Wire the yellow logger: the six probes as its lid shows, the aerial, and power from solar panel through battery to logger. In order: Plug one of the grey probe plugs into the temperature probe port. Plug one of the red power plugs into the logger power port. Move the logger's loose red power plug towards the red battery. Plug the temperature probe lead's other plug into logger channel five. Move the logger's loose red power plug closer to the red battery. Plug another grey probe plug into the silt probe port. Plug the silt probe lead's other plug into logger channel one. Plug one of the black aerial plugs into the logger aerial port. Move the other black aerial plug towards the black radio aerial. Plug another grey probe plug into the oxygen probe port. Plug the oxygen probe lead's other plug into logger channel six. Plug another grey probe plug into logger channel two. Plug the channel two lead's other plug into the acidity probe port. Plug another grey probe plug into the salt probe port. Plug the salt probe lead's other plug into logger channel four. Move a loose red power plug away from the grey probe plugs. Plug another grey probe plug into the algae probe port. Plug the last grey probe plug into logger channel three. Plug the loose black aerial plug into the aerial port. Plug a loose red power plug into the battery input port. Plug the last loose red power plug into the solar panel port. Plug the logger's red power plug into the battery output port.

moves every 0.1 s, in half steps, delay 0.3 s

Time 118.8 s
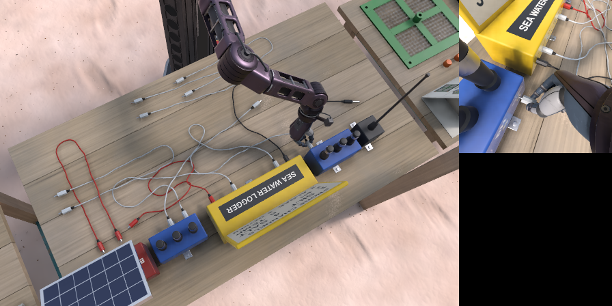C571 R583796360553583482420542458002t512529604i513548606m505538553r492536547l482535543e519723389

R519498486
Rt509533481
hold
R511502491498500498500t510531483i510459473
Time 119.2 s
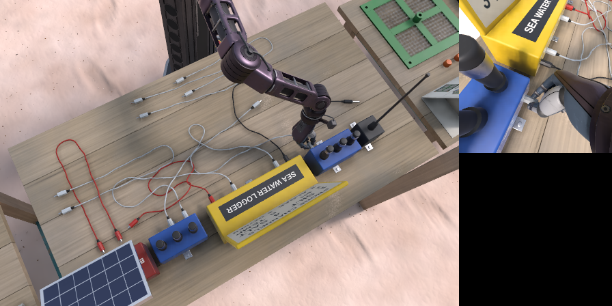C571 R585796358552583483419542458000t510531603i513551606m505538553r492536547l482535543e522724390

hold
Rt508533480i509460474
R509500493t506527486i507468483
R504500500t502510497i502488497
R498500504500500500500t501499500i500501500
R499500506t501497500i500503500
R499498506t501495500i500504499
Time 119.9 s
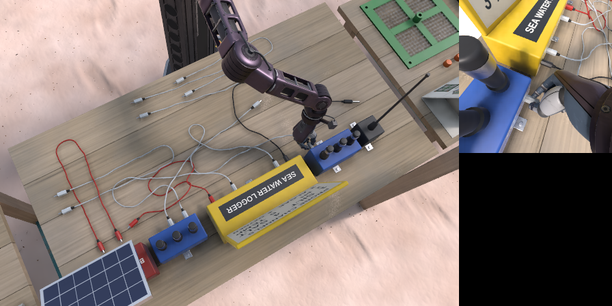C571 R585796358553583482419542459000t509532603i513552606m505538553r492536547l482535543e522724390

R497488508t502489500i500508498m500498503r500500503l500498502
R493472513t503490501m500499503r500499503l500499502
R486454523500498500500t502494501i500503500m500499506r500498506l500498505
R475442535498492502500i500499501m500500505r500500503l500500503
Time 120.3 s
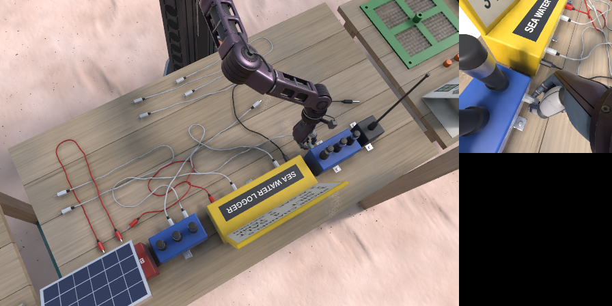C571 R585796358553583482419542459005t509529603i513555606m505538553r492536547l482535543e521723390

R458448542497474506500t501500500m500500505r500500503l500500502e441466490
R444462544495454509500i500498500m500500504r500500502l500500501e423472490
R430482541491434513500m500500502r500499503l501499503
R422496540487422515500m500500501
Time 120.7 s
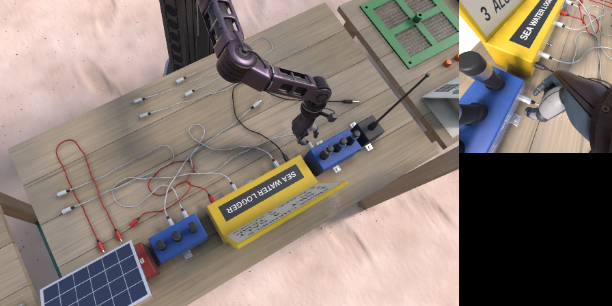C571 R582788362553583483420542457016t512520604i513561606m505536558r492534552l482533547e517719389

R418504540483414514500
R418506542483412512500
R418504542483412508500
R418504542480412506500
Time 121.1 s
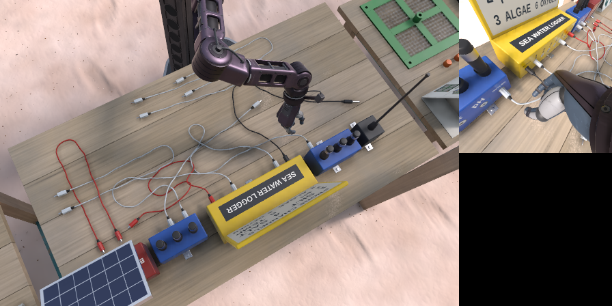C571 R570784370550587498440533427015t513520604i513559606m505536562r492534555l482533550e499716387

R418504542478410502500
R418506542478410500500e355556577
R420506540480414498500e368542590
R423510538481418496500e392522589
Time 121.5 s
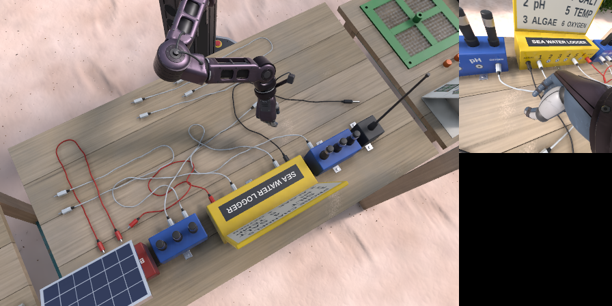C571 R553785378541590514491519402015t513520604i513559606m505536562r492534555l482533550e472724391

R445516534485434493500e425512570
R465526528489452495500
R488528519494472497500
R501526514
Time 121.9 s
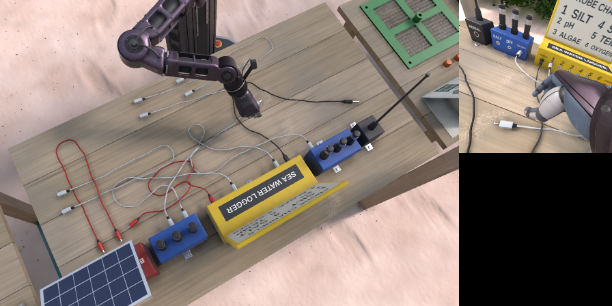C571 R537786386531592522547506412015t513520604i513559606m505536562r492534555l482533550e446733407

hold
hold
R502500502
hold
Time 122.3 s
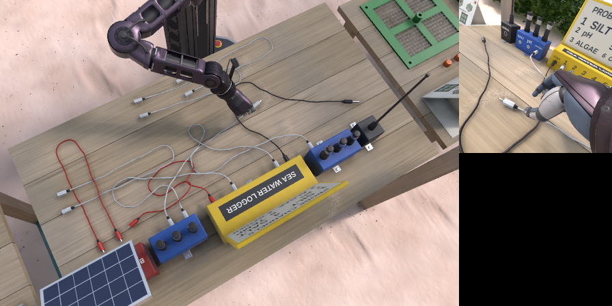C571 R533791390529593524566499425015t513520604i513559606m505536562r492534555l482533550e441733412

hold
hold
hold
R504502500
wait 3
R509508507
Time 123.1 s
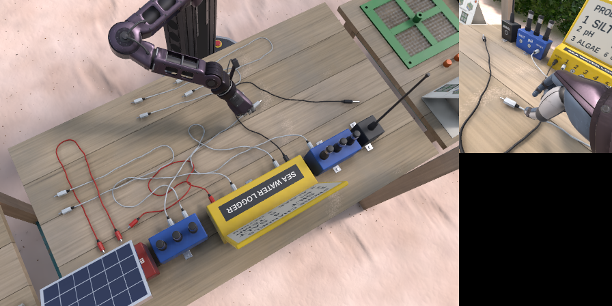C571 R533792391528593524566500425015t513520604i513559606m505536562r492534555l482533550e442733412

R518518514
R528532523502498500500
R533540527e535500466
R528542523e539492464
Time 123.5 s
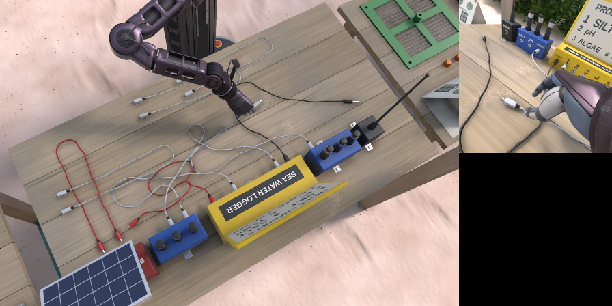C571 R534793391528593524566500425015t513520604i513559606m505536562r492534555l482533550e442733411

R520538518e535488468
R511530511
R507522507t500504501i500494500
R504512504
